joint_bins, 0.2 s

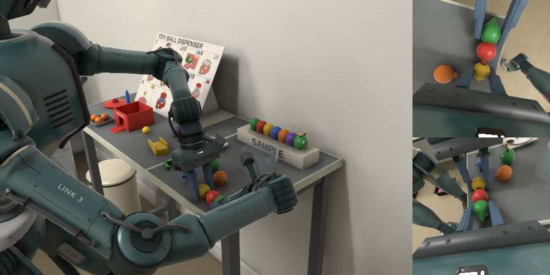R joints 54 19 -63 63 -68 87 -94, 438 -3 23, -51 68 -54, 80 60 1, 33. L joints 73 34 -93 115 -115 73 29, 395 57 21, 13 -18 -98, -81 -59 0, 34. Torso joints 363. Base. Camera 406 -790 574, 0 90 -43, 100 -3 -5

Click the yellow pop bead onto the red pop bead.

128 128 128 128 128 128 128 0 128 124 129 124 129 128 127 0 128 128 128 128
